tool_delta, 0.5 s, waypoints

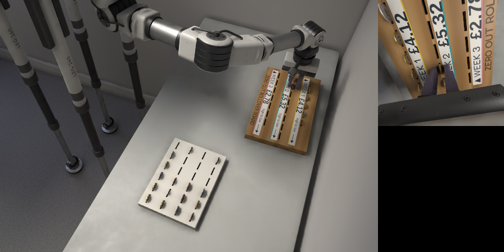R 376 940 867, 0 100 0, -94 0 35, 16. Base. Camera 978, 0 81 59, 100 0 0

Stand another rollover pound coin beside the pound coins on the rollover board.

R506504474 B500500500
